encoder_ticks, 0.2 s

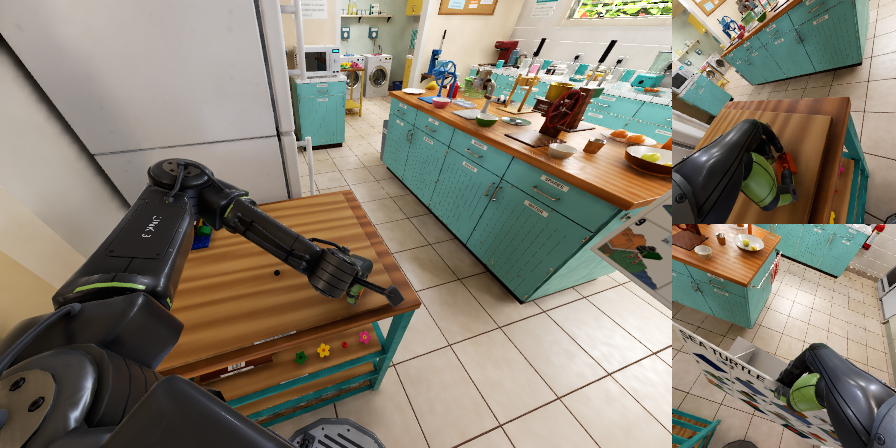R joints 134 52 -87 46 -104 112 -128, 477 -505 1289, 7 41 -91, 54 -78 -32, 0, tips 15 40 124, 19 53 126, 4 54 125, -13 52 122, -27 52 109. L joints 93 40 -112 132 39 -77 101, 405 104 868, 1 -1 -100, -100 5 -1, 15, tips 17 -26 107, 17 -68 108, 6 -44 74, -10 -40 66, -22 -39 60. Torso joints 384. Base. Head 24 41. Camera 100 32 1361, 69 30 -66, 40 -92 0
3570,2638,1063,2567,868,3327,587,0,15,40,124,19,53,126,4,54,125,-13,52,122,-27,52,109,3107,2501,775,3550,2497,1171,3195,15,17,-26,107,17,-68,108,6,-44,74,-10,-40,66,-22,-39,60,384,0,0,2048,2316,2518

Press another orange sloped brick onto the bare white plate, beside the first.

3571,2637,1062,2565,867,3328,586,0,19,60,116,19,39,120,4,51,125,-13,50,121,-27,52,109,3109,2505,778,3550,2507,1172,3194,15,17,-26,107,18,-69,107,6,-44,74,-10,-41,65,-21,-39,60,384,0,0,2048,2315,2518
